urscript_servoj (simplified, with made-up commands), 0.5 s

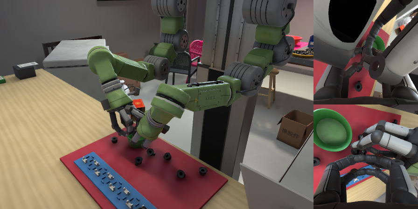R joints -10 -17 62 70 160 138 60, 457 -1 104, -2 51 -86, 1 86 51, 0, tips 18 -7 129, 18 5 130, -18 6 130, -18 -6 130. L joints -6 -32 86 46 83 -125 87, 421 3 80, -13 -61 -78, -84 -35 41, 15, tips 18 16 147, 18 -16 147, -18 -6 143, -18 6 143. Torso joints 691. Base. Camera 808 474 508, -62 -64 -45, -72 70 0
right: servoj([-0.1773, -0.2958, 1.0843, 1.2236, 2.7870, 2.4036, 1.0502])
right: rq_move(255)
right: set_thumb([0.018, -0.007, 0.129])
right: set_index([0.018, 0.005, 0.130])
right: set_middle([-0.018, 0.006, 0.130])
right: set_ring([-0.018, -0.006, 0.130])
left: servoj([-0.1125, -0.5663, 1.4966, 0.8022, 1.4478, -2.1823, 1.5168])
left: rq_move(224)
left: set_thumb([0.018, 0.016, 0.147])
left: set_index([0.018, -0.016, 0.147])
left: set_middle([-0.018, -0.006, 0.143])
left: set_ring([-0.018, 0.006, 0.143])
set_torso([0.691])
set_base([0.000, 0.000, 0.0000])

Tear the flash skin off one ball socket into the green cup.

right: servoj([-0.1620, -0.4343, 1.1409, 1.3372, 2.6842, 2.4134, 1.0210])
right: set_thumb([0.018, -0.001, 0.126])
right: set_index([0.018, -0.005, 0.124])
right: set_middle([-0.018, -0.005, 0.124])
right: set_ring([-0.018, 0.005, 0.124])
left: servoj([-0.0772, -0.4563, 1.4471, 0.7897, 1.4357, -2.3244, 1.2500])
left: rq_move(253)
left: set_thumb([0.018, 0.010, 0.145])
left: set_index([0.018, -0.006, 0.144])
left: set_middle([-0.018, -0.009, 0.144])
left: set_ring([-0.018, 0.009, 0.144])
set_base([0.000, 0.000, 0.0001])
